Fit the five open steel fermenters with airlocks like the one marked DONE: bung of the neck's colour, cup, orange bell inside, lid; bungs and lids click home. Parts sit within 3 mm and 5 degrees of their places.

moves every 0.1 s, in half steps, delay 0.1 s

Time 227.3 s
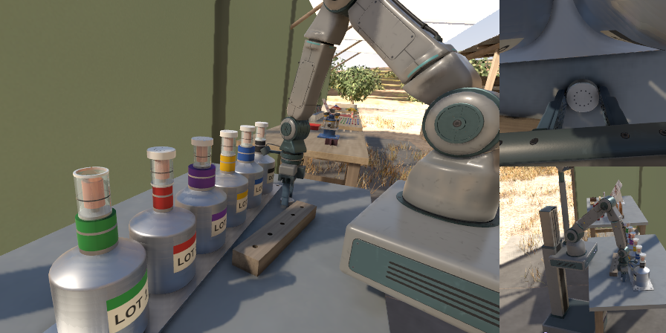C516 R534583449500600500536500593042e553441425

R483426452
R474426428
R466428412
R465432406
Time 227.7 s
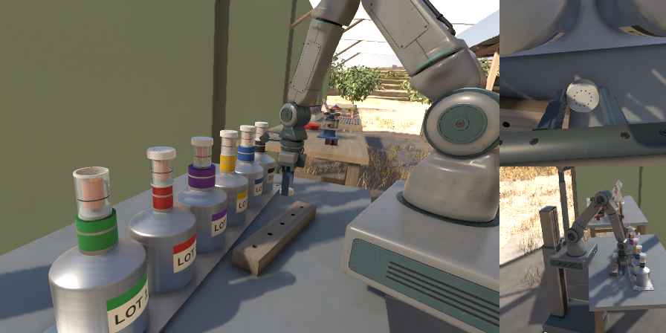C516 R531570441500600500536500593042e555431414

R463434407
R460438407
R457438405
R455440403
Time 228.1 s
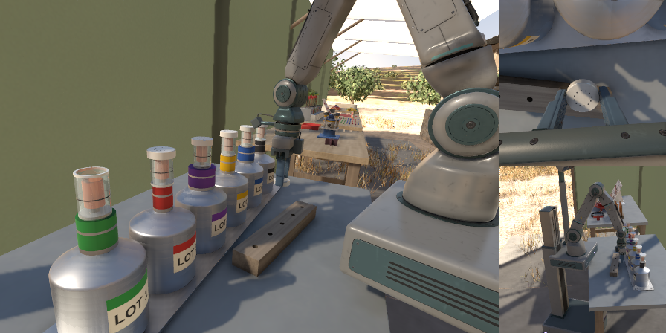C516 R524557422500600500536500593042e559422395

R454442405
R451444405
R448446406
R448446406
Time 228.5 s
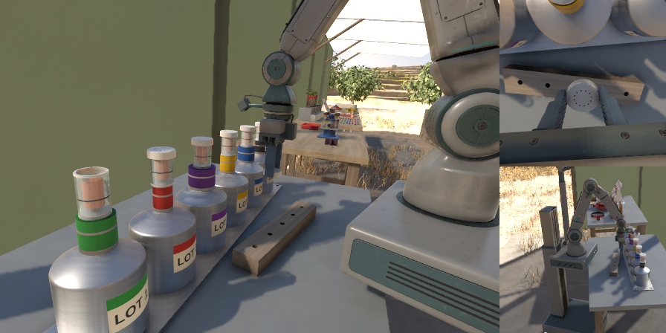C516 R515545403500600500536499593042e565417382

R444446408
R443448409
R440450410
R439450409
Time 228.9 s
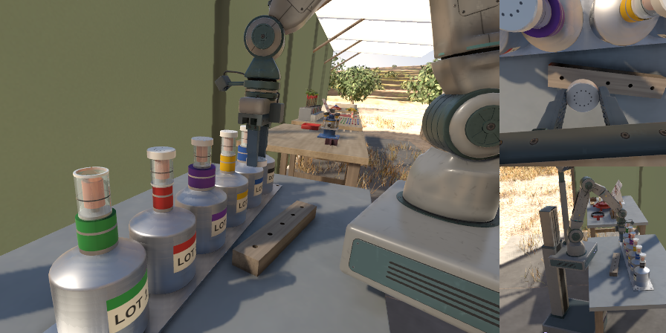C516 R504534384500600500536499593042e567415375

R436452409
R435454411
R432456414
R431458413
